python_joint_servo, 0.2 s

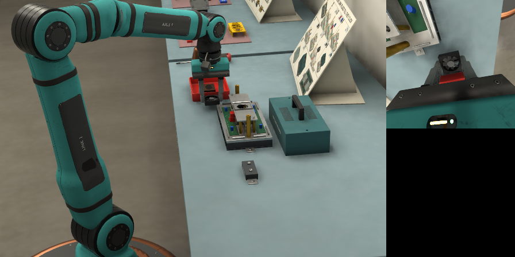R joints -19 -13 120 0 73 -49, 488 151 34, 0 0 -100, -93 36 0, 45. Base. Camera -269 -1447 782, 36 83 -43, 91 -42 -5
arm.servo_j([-0.340, -0.219, 2.094, -0.002, 1.266, -0.863])
arm.gripper.move(0.045)
base.move(0.000, 0.000, 0.000)

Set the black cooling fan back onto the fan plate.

arm.servo_j([-0.341, -0.230, 2.029, -0.002, 1.344, -0.862])
arm.gripper.move(0.035)
